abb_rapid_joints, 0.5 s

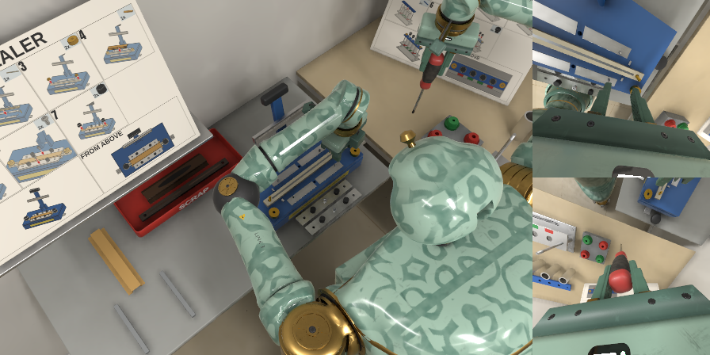R joints 154 61 -116 110 -106 129 -128, 409 -316 285, 0 0 -100, 78 63 -1, 29. L joints 91 -3 -75 90 -142 120 67, 424 -111 107, 3 -14 -99, 30 -94 14, 35. Torso joints 266. Base. Camera 1 392 1096, 41 -27 -87, -55 -83 1
T_ROB_R: MoveAbsJ [153.7,60.7,-115.5,110.1,-105.8,128.7,-128.3], vmax, fine, tool0;
T_ROB_R: g_MoveTo 28.6;
T_ROB_L: MoveAbsJ [91.4,-2.9,-75.1,90.5,-142.3,120.3,67.0], vmax, fine, tool0;
T_ROB_L: g_MoveTo 34.9;
Set_torso [266.4];
Set_base [0.0,0.0,0.0];

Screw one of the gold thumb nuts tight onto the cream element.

T_ROB_R: g_MoveTo 0.4;
T_ROB_L: MoveAbsJ [96.9,-14.8,-80.3,73.7,-138.9,122.0,102.7], vmax, fine, tool0;
Set_base [0.1,-0.1,0.0];
